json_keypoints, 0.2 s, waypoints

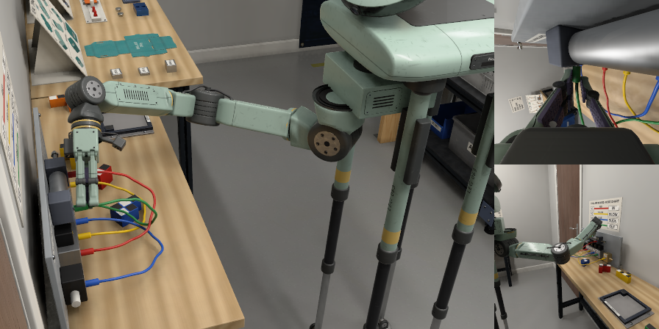R 840 67 180, 14 78 -61, -1 -62 -79, 13. Base. Camera 861 1127 973, -28 -78 -57, -95 32 2
{"arm": {"points": [822.4, -26.5, 253.6, 839.8, 76.9, 193.0, 839.5, 56.7, 167.2]}, "base": [0.0, 0.0, 0.000]}

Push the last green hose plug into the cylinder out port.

{"arm": {"points": [831.5, -26.9, 252.7, 850.9, 72.4, 187.5, 850.8, 60.1, 171.7]}, "base": [0.2, 0.4, 0.000]}
